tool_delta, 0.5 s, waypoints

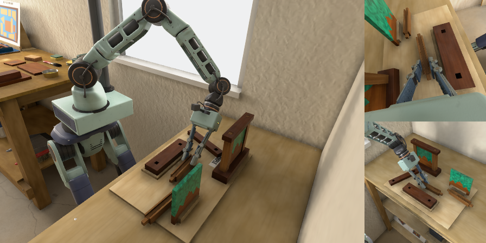R 55 526 645, -35 76 -54, -84 0 55, 23. Camera 565, 3 51 86, 100 -5 0

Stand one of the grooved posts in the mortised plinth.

R562528412499433502477
